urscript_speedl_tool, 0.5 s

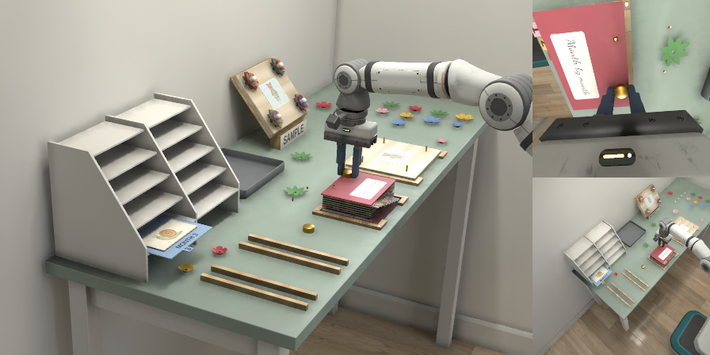R 210 761 1840, 1 100 0, -88 1 47, 24. Base. Camera 823, 1 39 92, 100 -3 0

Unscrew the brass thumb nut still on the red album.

speedl(in_tool([-0.001, -0.001, -0.001, -0.01, 0.01, -1.46]), a=5)
rq_move(255)
set_base([0.000, 0.000, 0.000])
